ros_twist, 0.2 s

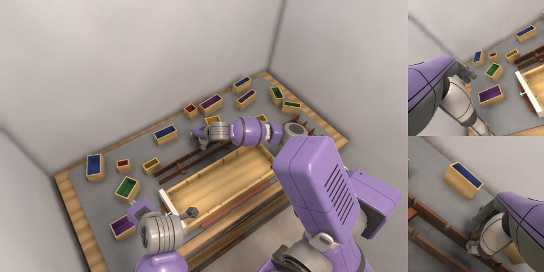R 679 -54 85, 0 0 -100, 100 -6 0, 17, tips 15 30 124, 24 62 125, 6 62 125, -10 40 66. L 443 339 358, 0 0 -100, -100 0 0, 96, tips 15 12 123, 23 -106 124, 6 -106 125, -10 -41 66. Base. Camera 168 401 1104, 42 -40 -81, -68 -73 0

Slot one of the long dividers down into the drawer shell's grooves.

right_twist: {linear: {x: 0.002, y: 0.003, z: -0.065}, angular: {x: 0.00, y: 0.00, z: 0.00}}
right_gripper: {position: 0.019}
right_thumb: {thumb_x: 0.000, thumb_y: -0.010, thumb_z: 0.002}
right_index: {index_x: 0.000, index_y: 0.010, index_z: 0.000}
right_middle: {middle_x: 0.000, middle_y: 0.011, middle_z: 0.000}
right_ring: {ring_x: -0.003, ring_y: 0.000, ring_z: 0.005}
left_twist: {linear: {x: 0.000, y: 0.000, z: 0.000}, angular: {x: 0.00, y: 0.00, z: 0.00}}
left_gripper: {position: 0.096}
left_thumb: {thumb_x: 0.000, thumb_y: 0.000, thumb_z: 0.000}
left_index: {index_x: 0.000, index_y: 0.000, index_z: 0.000}
left_middle: {middle_x: 0.000, middle_y: 0.000, middle_z: 0.000}
left_ring: {ring_x: 0.000, ring_y: 0.000, ring_z: 0.000}
cmd_vel: {linear: {x: 0.000, y: 0.000}, angular: {z: 0.00}}
